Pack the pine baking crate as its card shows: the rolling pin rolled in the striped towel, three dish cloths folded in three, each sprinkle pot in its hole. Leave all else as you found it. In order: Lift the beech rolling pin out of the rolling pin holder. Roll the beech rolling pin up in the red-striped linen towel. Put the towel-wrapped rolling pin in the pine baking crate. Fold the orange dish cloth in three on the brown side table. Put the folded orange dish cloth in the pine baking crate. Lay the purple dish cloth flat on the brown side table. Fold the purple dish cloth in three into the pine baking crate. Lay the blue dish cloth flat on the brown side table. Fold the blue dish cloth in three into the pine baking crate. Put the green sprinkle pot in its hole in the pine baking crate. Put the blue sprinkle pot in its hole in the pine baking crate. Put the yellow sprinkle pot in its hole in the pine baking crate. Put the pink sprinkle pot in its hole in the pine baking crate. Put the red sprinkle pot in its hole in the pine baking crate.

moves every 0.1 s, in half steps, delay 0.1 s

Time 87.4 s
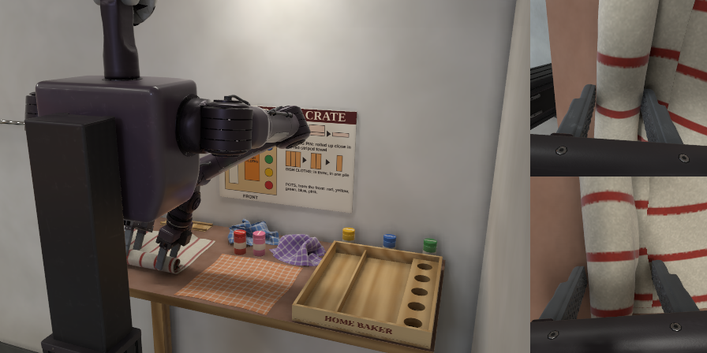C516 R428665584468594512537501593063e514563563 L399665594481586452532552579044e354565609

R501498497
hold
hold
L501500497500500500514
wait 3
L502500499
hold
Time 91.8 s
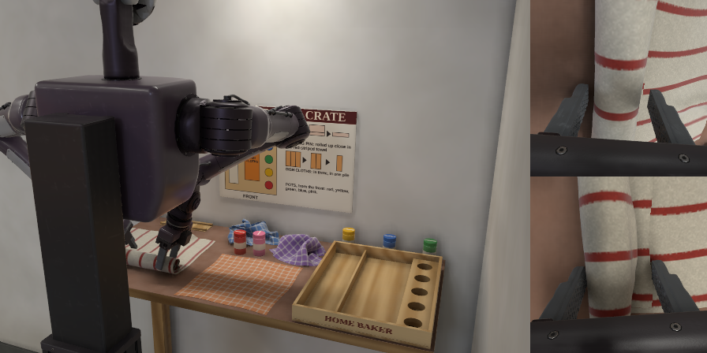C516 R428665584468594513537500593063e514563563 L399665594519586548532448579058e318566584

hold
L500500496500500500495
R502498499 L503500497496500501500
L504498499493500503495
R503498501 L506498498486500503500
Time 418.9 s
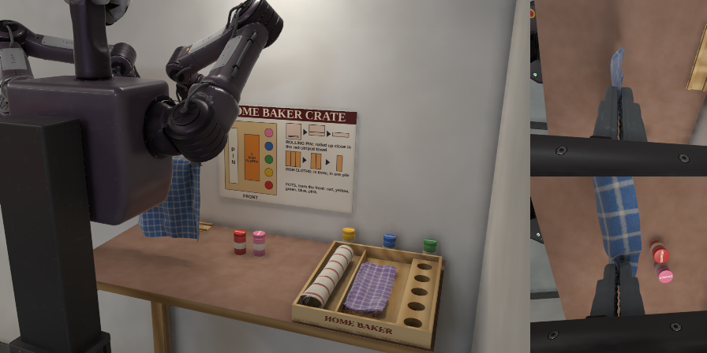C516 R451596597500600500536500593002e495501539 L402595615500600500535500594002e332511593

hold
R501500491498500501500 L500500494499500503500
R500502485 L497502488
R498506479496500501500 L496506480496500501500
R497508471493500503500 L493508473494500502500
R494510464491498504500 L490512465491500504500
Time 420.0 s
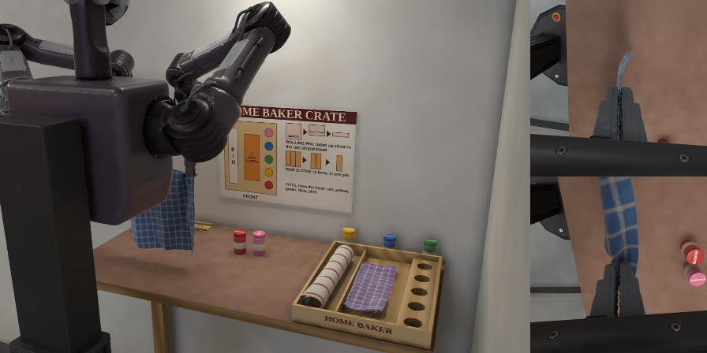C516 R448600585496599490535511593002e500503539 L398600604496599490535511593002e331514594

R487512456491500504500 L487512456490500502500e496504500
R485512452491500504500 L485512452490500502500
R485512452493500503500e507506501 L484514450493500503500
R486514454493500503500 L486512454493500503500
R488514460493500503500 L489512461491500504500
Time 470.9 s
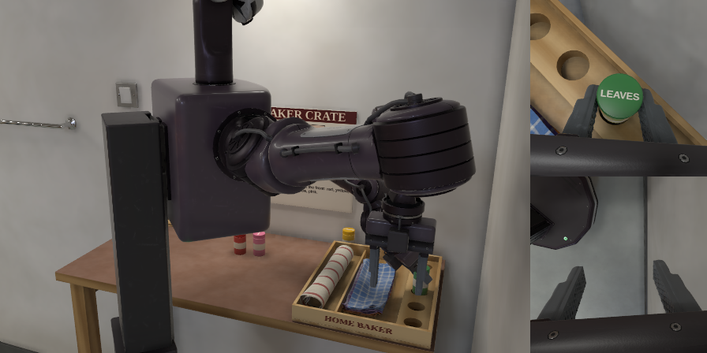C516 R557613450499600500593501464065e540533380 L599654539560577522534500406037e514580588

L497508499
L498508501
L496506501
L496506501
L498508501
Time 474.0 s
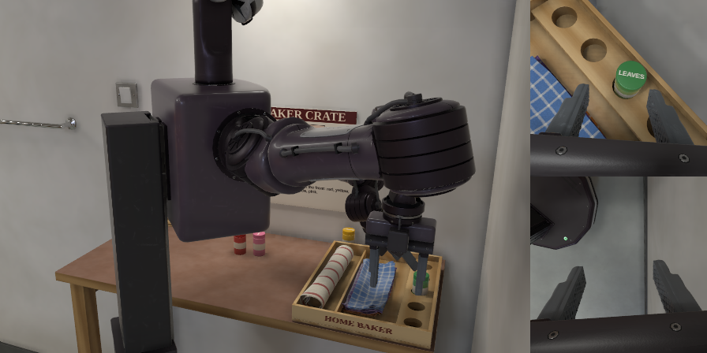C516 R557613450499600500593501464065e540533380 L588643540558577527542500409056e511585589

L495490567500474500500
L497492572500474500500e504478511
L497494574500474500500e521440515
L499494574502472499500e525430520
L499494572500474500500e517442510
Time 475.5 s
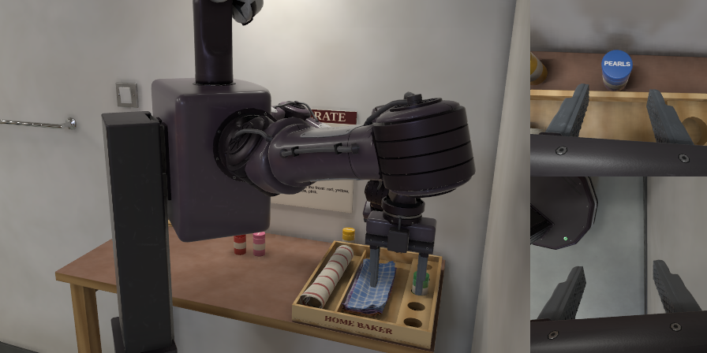C516 R557613450499600500593501464065e540533380 L589647593526577559592500460056e516564594

L506534536
L508544531500498500500
L507542527
L505532524
L503520518
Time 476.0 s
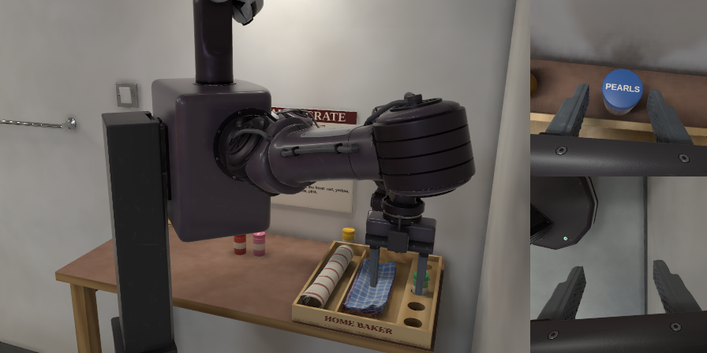C516 R557613450499600500593501464065e540533380 L592657603522577560594500465056e517568591

L500512511
L498504505
hold
hold
L500498500499500498497
L502498499
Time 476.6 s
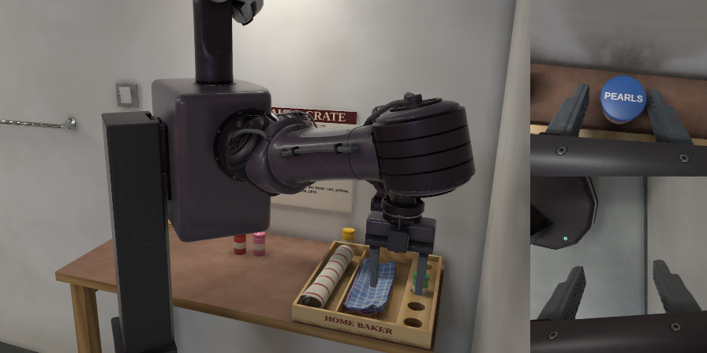C516 R557613450499600500593501464065e540533380 L593660605522577560594500465056e517570591

L500498500500500500500
hold
L497500499500500500497
L497500499500500500497
L496498501500500500497
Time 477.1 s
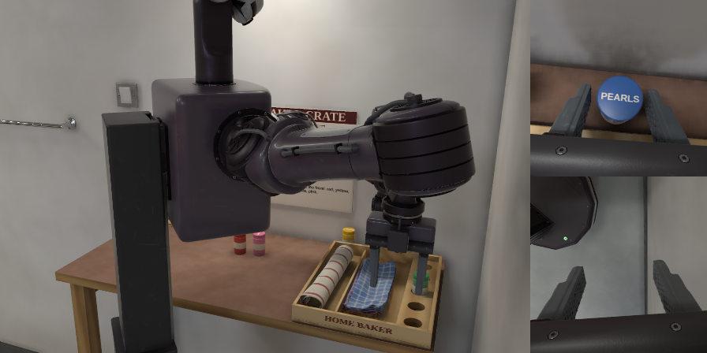C516 R557613450499600500593501464065e540533380 L593660604523577560594500465052e517570590

L496498501500500500497
L498498501500500500497
L497498499500500500497
L496498500500500500497
L496498501500500500497
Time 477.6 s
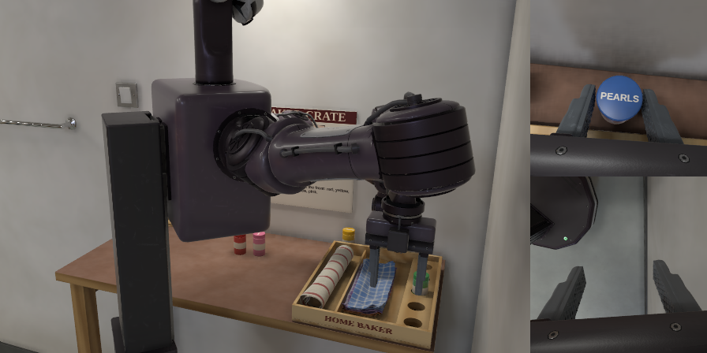C516 R557613450499600500593501464065e540533380 L593660604522577560594500465044e517570590

L498498501500500500497
L498498501500500500497
L498498501500500500497
L496498501499500498497
hold
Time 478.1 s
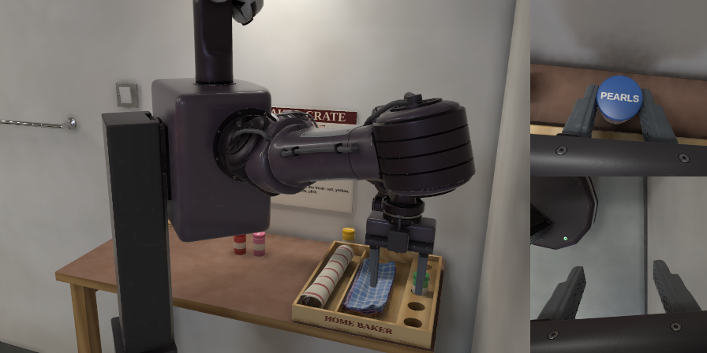C516 R557613450499600500593501464065e540533380 L593660604522577560594500465038e517570590

L496498501500500500497
hold
hold
L497494499
L497486499
L497472499
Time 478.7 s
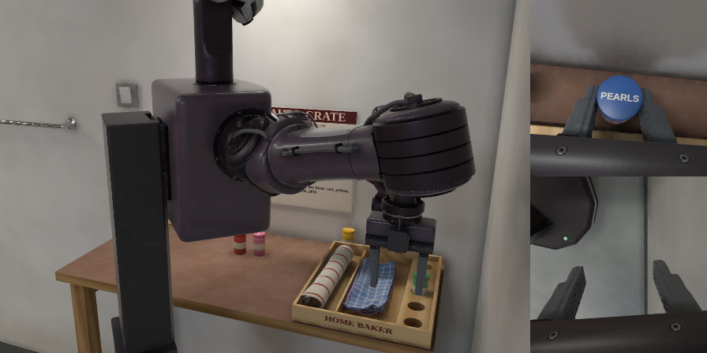C516 R557613450499600500593501464065e540533380 L593659604522577560594500465037e517570590

L497462499
L497452497500502500500
L498446494500506500500
L499452492500510500500
L502462488500514500500
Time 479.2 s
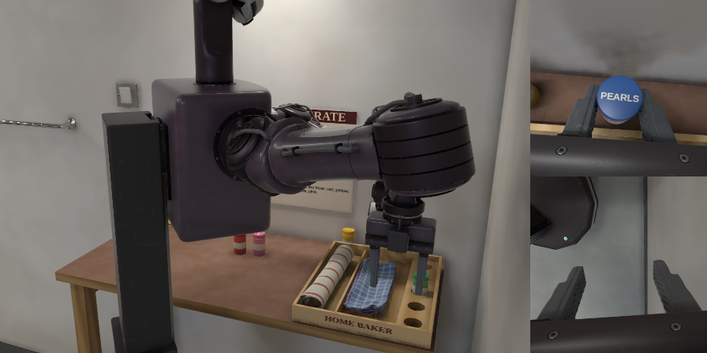C516 R557613450499600500593501464065e540533380 L593649603524577559593500463037e516564594

L504474479500518500500
L507484469500522500500
L510490461500526500500
L514490454500526500500
L515490446500526500500
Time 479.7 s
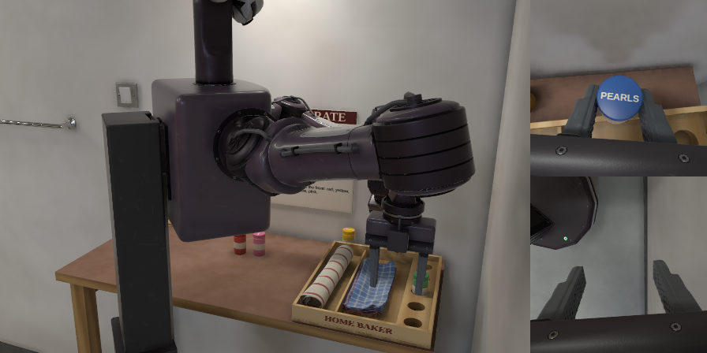C516 R557613450499600500593501464065e540533380 L596642596535577554584500446037e513560598

L516492444500526500500
L515496446499526498500
L514498449499526498500
L512500454500524500500
L514500454500526500500
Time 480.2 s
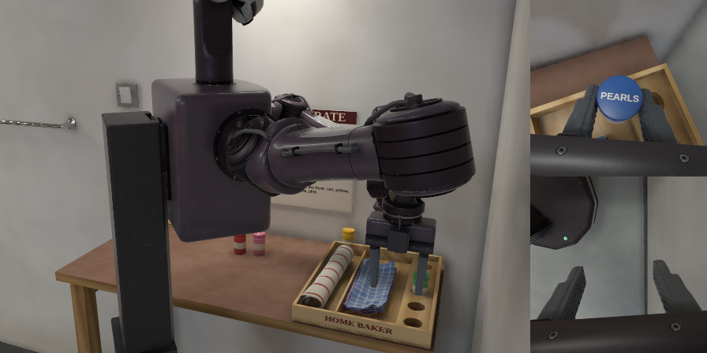C516 R557613450499600500593501464065e540533380 L600641581547577543568500427037e514559597

L516502453500526500500
L514504454500526500500
L511508452499526498500
L509508453499526498500
L505512459500524500500
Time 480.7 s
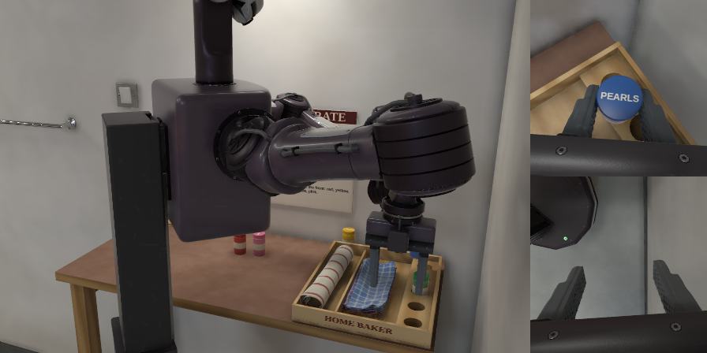C516 R557613450499600500593501464065e540533380 L605643568557576531548500412037e515558596

L502516462498520501500
L500524468498514501500
L498528475499510498500
L498522484499508498500
L497514493500504500500
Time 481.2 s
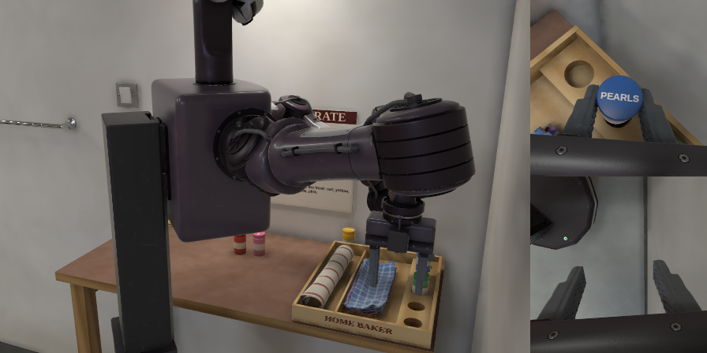C516 R557613450499600500593501464065e540533380 L606649558561577520532500405037e516560594

L497506497
hold
hold
hold
L497498503
L497500503
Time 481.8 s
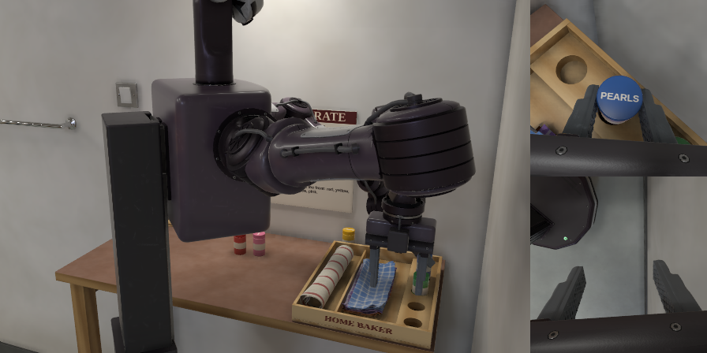C516 R557613450499600500593501464065e540533380 L606651556561577519530500405037e517561593

L495502504
L494506502
L496508501
L498508501
L498508501
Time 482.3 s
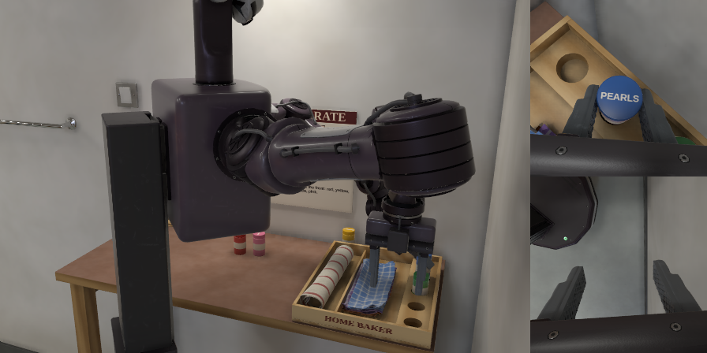C516 R557613450499600500593501464065e540533380 L606653557561577519530500405037e517562593

L496508501
L496508501
L496508501
L496508501
L498508501
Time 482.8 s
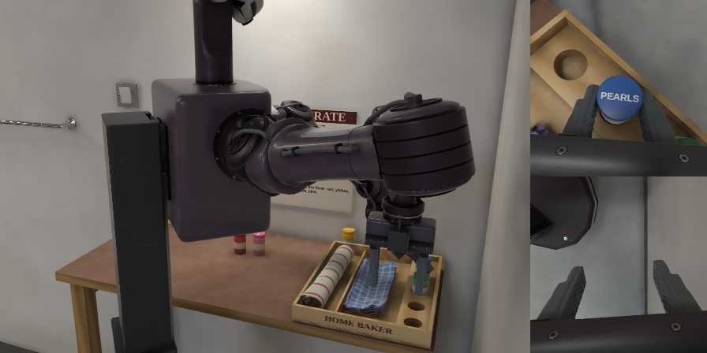C516 R557613450499600500593501464065e540533380 L606656557561577519530500405037e517563593

L497506499
L497506499
L498504501
L496502501
L496500501
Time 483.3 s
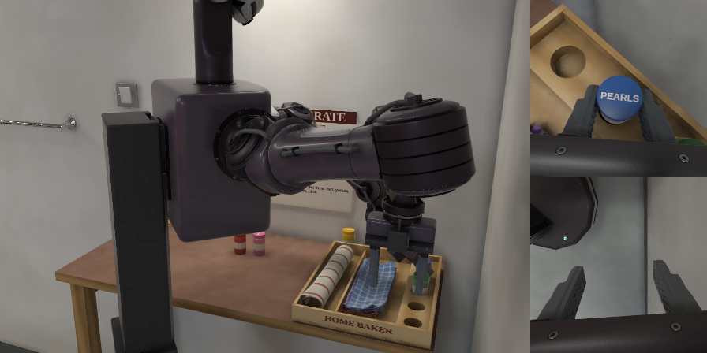C516 R557613450499600500593501464065e540533380 L606658557561577519530500405037e517565592

hold
hold
hold
L498498501500500500519
hold
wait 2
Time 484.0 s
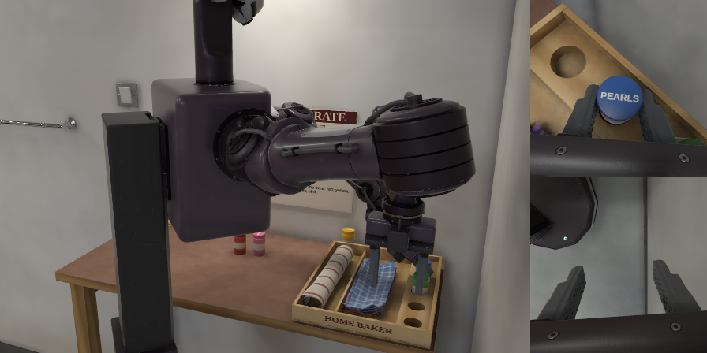C516 R557613450499600500593501464065e540533380 L606658557561577519530500405037e517565592

hold
hold
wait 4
L492494501
L487488499
L481478497
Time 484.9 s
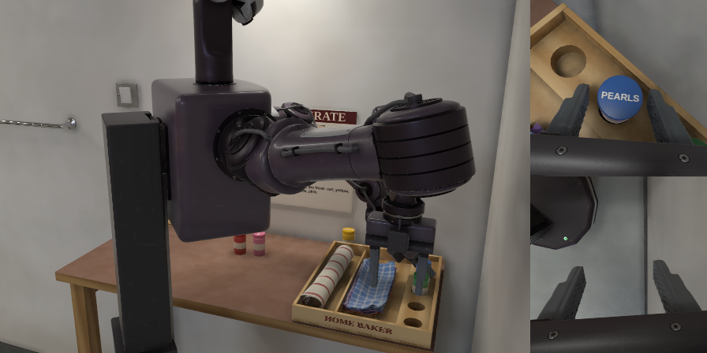C516 R557613450499600500593501464065e540533380 L605658557561577519530500405056e517564592

L476468494e496480510
L472456490
L469450487
L468458496500496500500
L467470504500492500500
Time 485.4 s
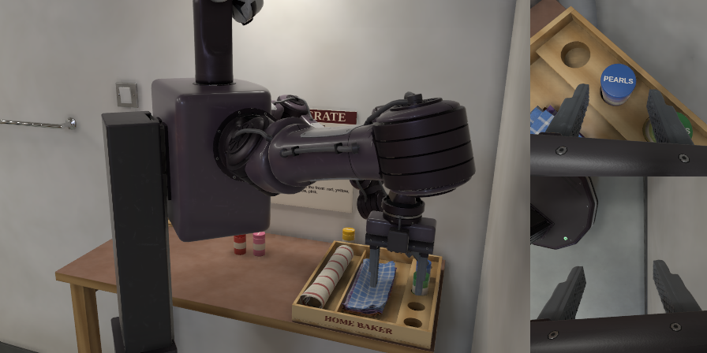C516 R557613450499600500593501464065e540533380 L599648555561577519530500405056e514559596

L466480518500484500500
L464486528500478500500
L459490538500476500500
L458492547500476500500
L456494552500476500500
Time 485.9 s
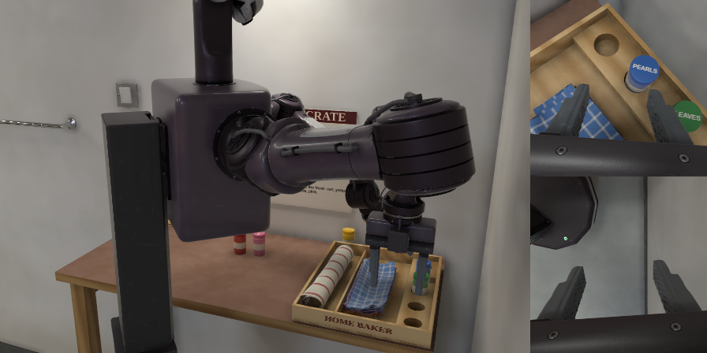C516 R557613450499600500593501464065e540533380 L590642560558577529545499411056e511559600

L457494554500476500500
L457496554500476500500
L458496556502474499500e486500512
L461498554502474499500e490496508
L463498554501476502500
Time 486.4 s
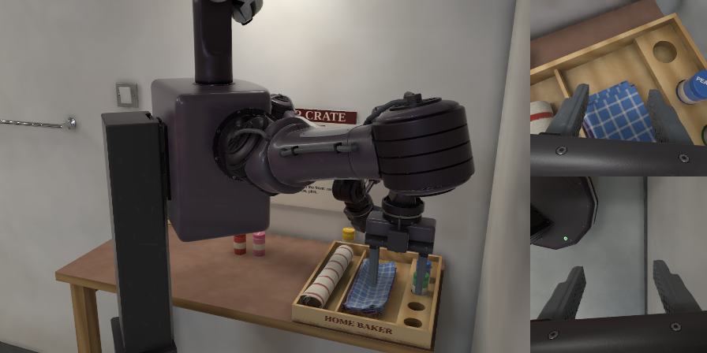C516 R557613450499600500593501464065e540533380 L578641575550576541565499424056e505560605

L463500552501478502500
L461504552500478500500e485492510
L461506554500478500500e490478508
L462508556500478500500e493470505
L464510555500478500500e488482509
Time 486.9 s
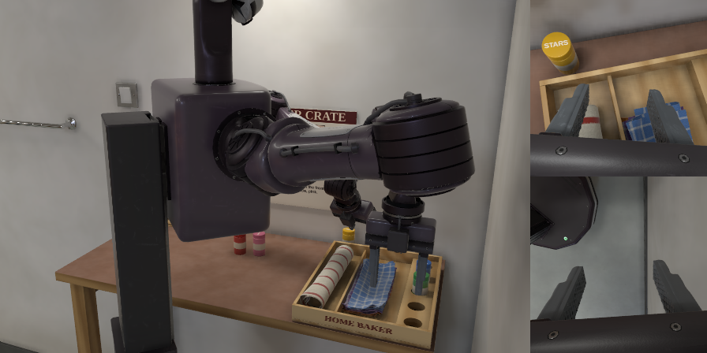C516 R557613450499600500593501464065e540533380 L569642590539577551580500440056e501557608

L467512556500476500500e486498508
L472516554500476500500
L481518549500478500500
L490520540501482502500
L499524535500486500500
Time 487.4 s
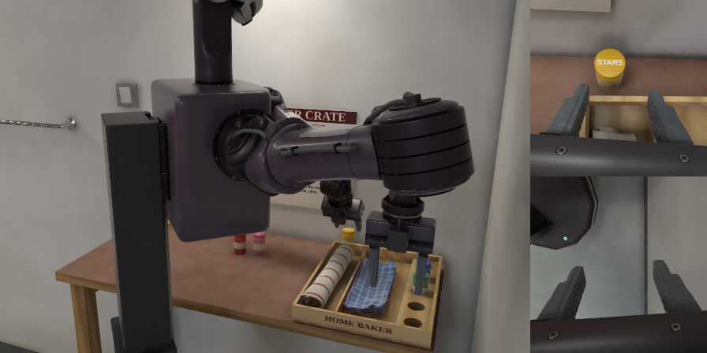C516 R557613450499600500593501464065e540533380 L561646606527577558591499459056e497556611

L506532532500492500500
L507542529
L507540527
L505532524
L505522517
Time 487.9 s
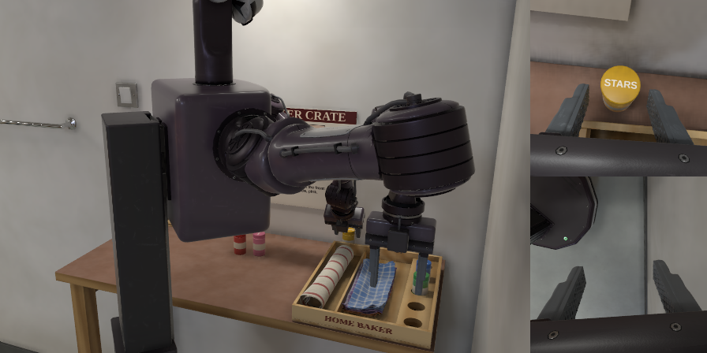C516 R557613450499600500593501464065e540533380 L563656615522577560594500465056e498560610

L502512510
L499504503
hold
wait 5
L499500498500500500497
L501500497
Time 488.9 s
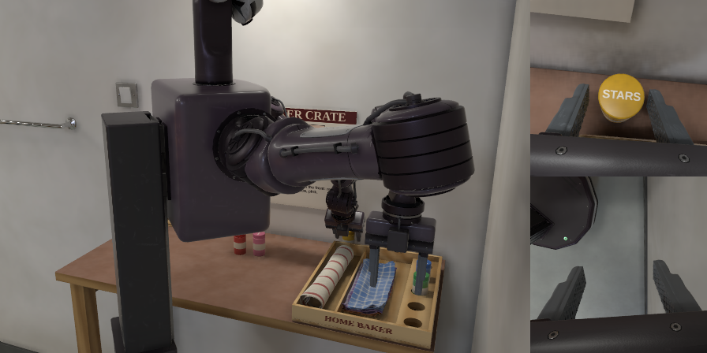C516 R557613450499600500593501464065e540533380 L564660617522577560594500465056e497561610

hold
hold
L497498499499500498497
hold
L498498501500500500497
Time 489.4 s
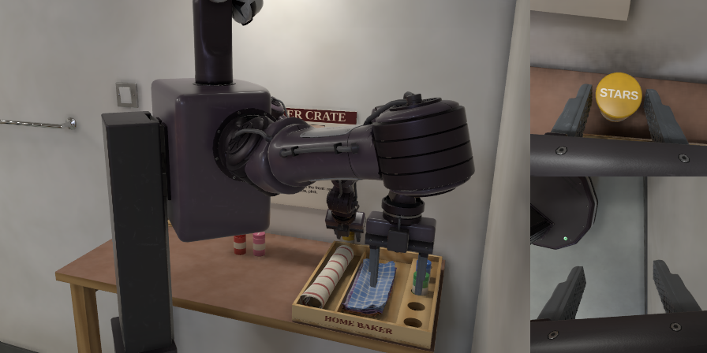C516 R557613450499600500593501464065e540533380 L565660617523577560594500465050e498562610

hold
L497498499500500500497
L497498499
L498498501502500499497
hold
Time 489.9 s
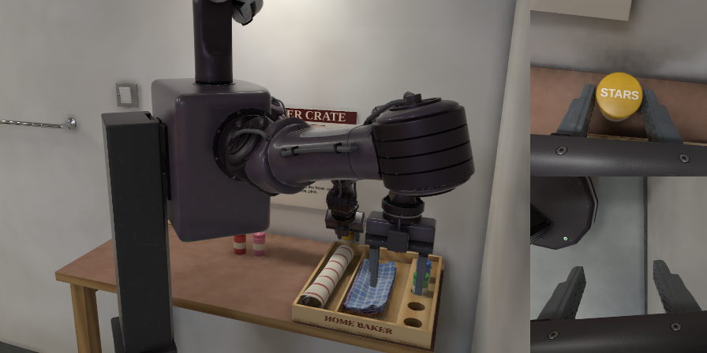C516 R557613450499600500593501464065e540533380 L565660617523577560594500465044e498562610

L497500499500500500497
hold
L497498499500500500497
hold
L498498501500500500497
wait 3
L497492499
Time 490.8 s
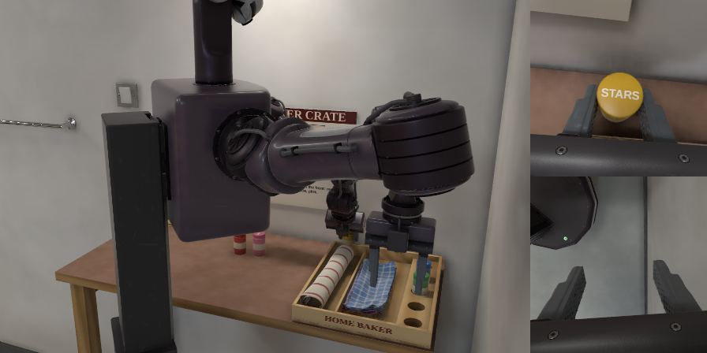C516 R557613450499600500593501464065e540533380 L565660617523577560594500465037e498562610

L497482499
L497468499
L497456497
L498440494500504500500
L497434493500508500500
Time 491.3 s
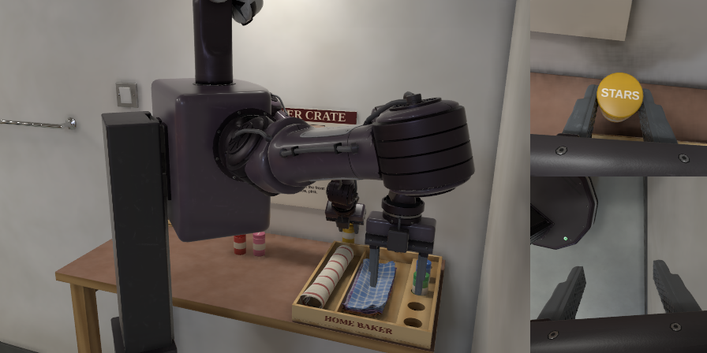C516 R557613450499600500593501464065e540533380 L564652617523577560593500465037e496559611

L498442490500508500500
L498456484500510500500
L500470472500516500500
L503480458500520500500
L501486444500520500500
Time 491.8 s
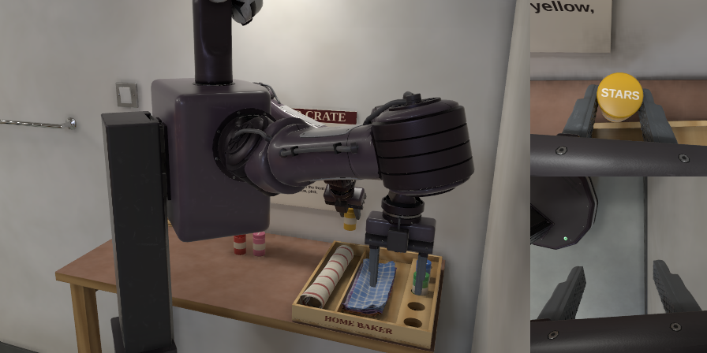C516 R557613450499600500593501464065e540533380 L565640611530577557588500453037e491553614

L503488432502520499500
L504490425502520499500
L505492422500520500500e536490481
L505494427500520500500e539480480
L507496432500520500500e535486480
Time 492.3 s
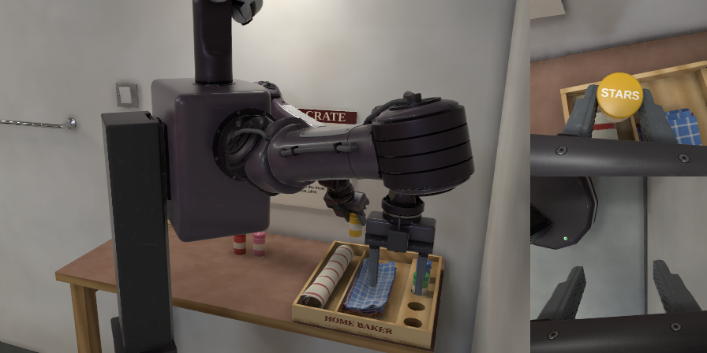C516 R557613450499600500593501464065e540533380 L566637592541576550578500437037e497552611

L509500436500520500500e531496481
L511500437500518500500
L514500438498516501500
L517500439498516501500
L520502438500516500500
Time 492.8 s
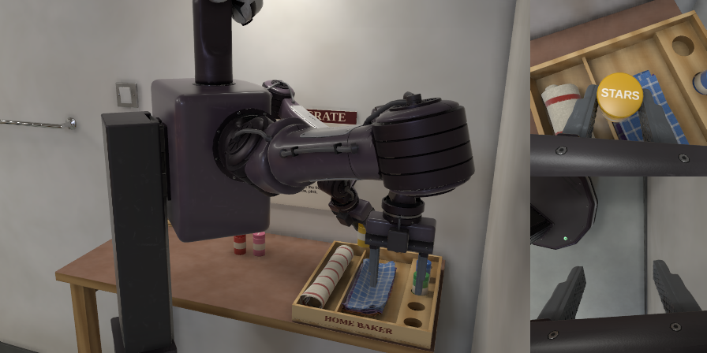C516 R557613450499600500593501464065e540533380 L570637574549577542565500424037e506551605

L520502438500518500500
L521502440499518498500
L521504440499516498500
L522504442500516500500
L524502441500518500500e527500472
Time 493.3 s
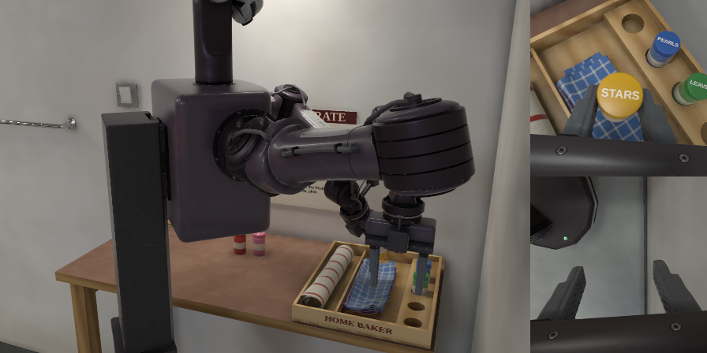C516 R557613450499600500593501464065e540533380 L576639556555577533552500415037e514553598

L524504441499518498500e525498471
L522506442499516498500
L522506442500516500500
L523506439500516500500
L525510438500516500500e520520468
